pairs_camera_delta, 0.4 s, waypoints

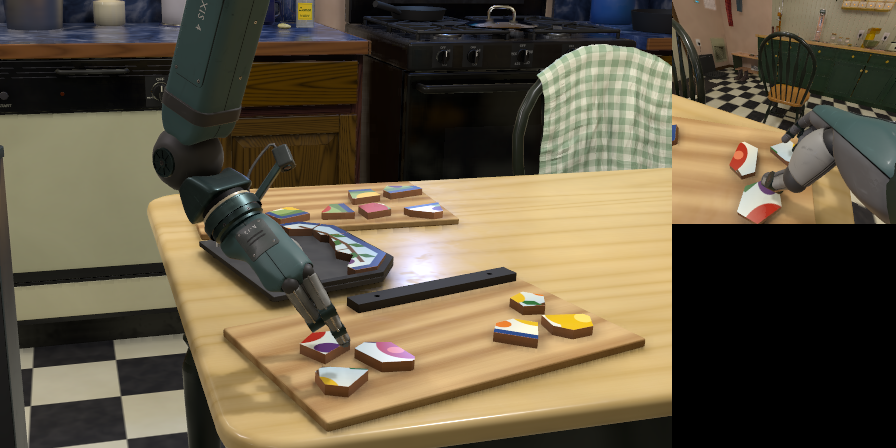R -6 104 983, 53 76 38, 28 26 -92, 36, tips 15 12 124, 15 82 125, 6 44 74. Base. Camera 1198, 2 -96 -29

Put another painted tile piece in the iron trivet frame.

position x=+2 y=+20 z=-40 rotation rx=+2.4 ry=+9.0 rz=-1.8 grip=+1 thumb thumb_x=+0 thumb_y=+0 thumb_z=+0 index index_x=+0 index_y=+0 index_z=+0 middle middle_x=+0 middle_y=+0 middle_z=-1 | base forward=+0 left=+0 turn_left=+0.0
